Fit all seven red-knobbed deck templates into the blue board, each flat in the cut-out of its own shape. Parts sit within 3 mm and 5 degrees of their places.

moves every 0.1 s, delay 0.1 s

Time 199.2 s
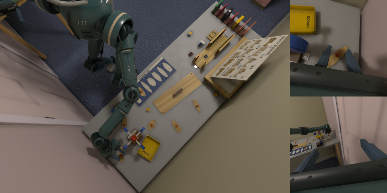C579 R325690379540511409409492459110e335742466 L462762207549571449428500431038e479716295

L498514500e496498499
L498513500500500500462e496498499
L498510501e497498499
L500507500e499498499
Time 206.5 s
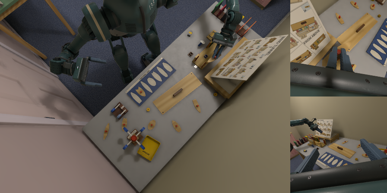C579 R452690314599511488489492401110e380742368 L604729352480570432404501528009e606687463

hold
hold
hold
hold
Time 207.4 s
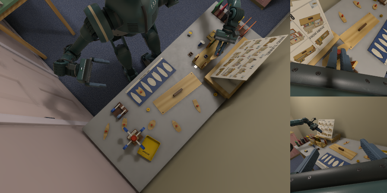C579 R454690314599511490491492401110e384742365 L606727355481571432404501527009e606687467

L462496495500519500500
L451499493500525500500
L446500492500527501500
L445500493500528501500
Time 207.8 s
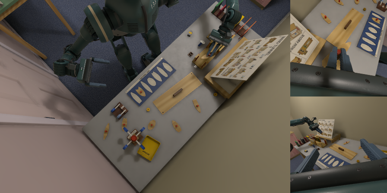C579 R454690314599511490491492401110e384742365 L587726352461571441417501556009e610690458

L444500493500529500500
L444500492500528500500
L445500492500528501500e506511451
L446500493500528501500e502511447
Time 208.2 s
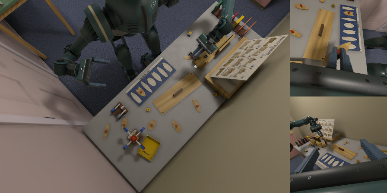C579 R454690314599511490491492401110e384742365 L565726349442571460444501583009e613696444

L446506493500528500500e497514443
L446516493500528500500
L450530493500525500500
L457542495500522501500
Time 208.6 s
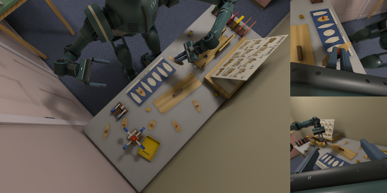C579 R454690314599511490491492401110e384742365 L541729346430571489485501599009e612702419

L471549497500515501500
L485550498500507500500
L495548499
L499545500
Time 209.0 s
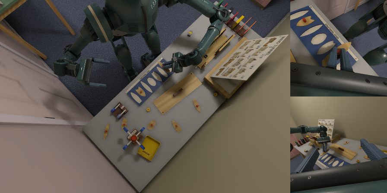C579 R454690314599511490491492401110e384742365 L527750344429570506509500600009e604713406

L500532500499500500500
L500517500
L500507500
hold
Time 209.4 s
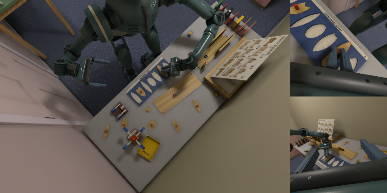C579 R454690314599511490491492401110e384742365 L527764344429570506509501600009e602719407

hold
hold
L501501499
L501503498
L501504499
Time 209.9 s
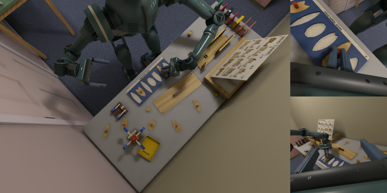C579 R454690314599511490491492401110e384742365 L527765344430571506509501600009e602719407

L500504500
L500504500
L500504500
L500504500
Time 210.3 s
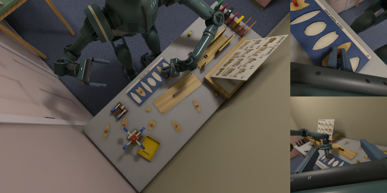C579 R454690314599511490491492401110e384742365 L527767344429571506509501600009e602720406

L500504500
hold
hold
L500500499500499500511
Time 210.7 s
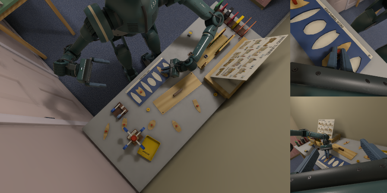C579 R454690314599511490491492401110e384742365 L527768344429571506509501600009e601721407

hold
L500500500
hold
hold
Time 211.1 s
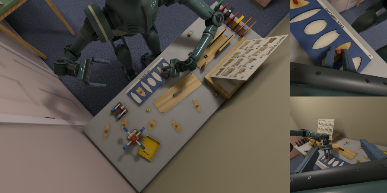C579 R454690314599511490491492401110e384742365 L527768344429571505508501600020e601721407

hold
L500494500500500500517
L501487500500499499500
L504480496500495499500e507487501
L507477492501490500500
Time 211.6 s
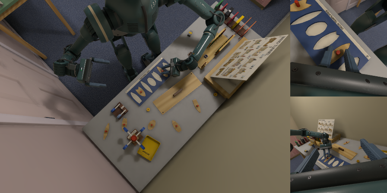C579 R454690314599511490491492401110e384742365 L527764343430571504507501600034e602720407

L513484486501481500500
L518494480500473499500
L521499477500468499500
L522499475500466499500
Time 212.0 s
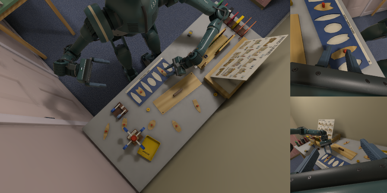C579 R454690314599511490491492401110e384742365 L535759335434572478468500595037e607714414

L522500475500466499500
L523500475501466499500
L523500476501466499500
L523500476501466499500
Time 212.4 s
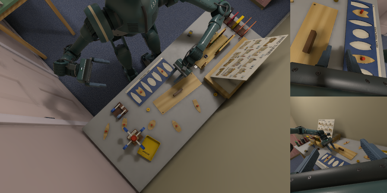C579 R454690314599511490491492401110e384742365 L545758324455573449425501567037e608713417

L524501476501466499500
L524500475501466499500
L524500475501466500500
L524500476501465500500
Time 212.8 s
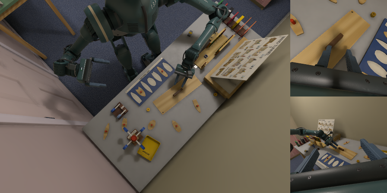C579 R454690314599511490491492401110e384742365 L555758313485574434402500522037e605718412

L524500476501465499500e484513474
L524500476501466499500e482510470
L524500477500466500500e480508469
L524500477500466500500
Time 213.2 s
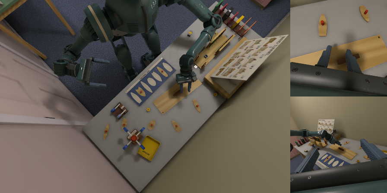C579 R454690314599511490491492401110e384742366 L566758303520575437405500470037e597723400

L524500477501466500500e477498463
L523501478502466500500e479485459
L523500478501466500500e479475457
L523500478500467500500e475471457
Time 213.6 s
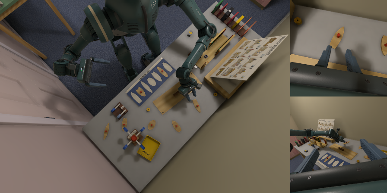C579 R454690314599511490491492401110e384742366 L576759293548576456432501427037e587718383

L522500479500468501500e470471460
L520501481501471501500e465473464
L515503486500479500500e469482474
L509505492500488500500e478492485
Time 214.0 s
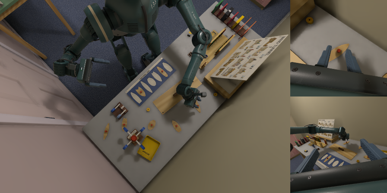C579 R454690314599511490491492401110e384742366 L584759285561576478465501406037e576708370

L504507498500495501500
L501507499
L500505500500500500500
hold
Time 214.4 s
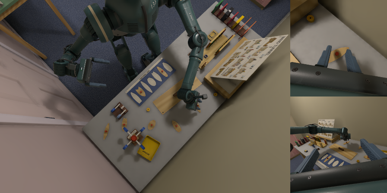C579 R454690314599511490491492401110e384742365 L585761284562577483473500404037e570707366

hold
L500501500
L500502500
L500506500
L500511500
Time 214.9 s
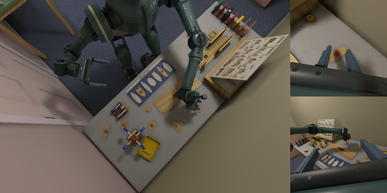C579 R454690314599511490491492401110e384742365 L585762284562577483473500404037e570707366

L500515500
L500515500500500500462
L500511500
L500507500
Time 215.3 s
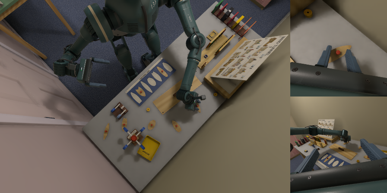C579 R454690314599511490491492401110e384742365 L586768284562577483473500404030e567710366

hold
hold
hold
hold
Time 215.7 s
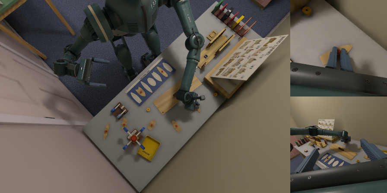C579 R454690314599511490491492401110e384742365 L585769284562576482473500404009e567710366

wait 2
L500495500
L499488500500501500500
L495477501500505500500
L488473502500510500500
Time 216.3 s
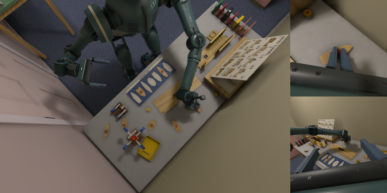C579 R454690314599511490491492401110e384742365 L585765284562577481471500404009e568709366

L475480502500519500500
L463491504500528500500
L458497505500532500500
L455500506501534500500
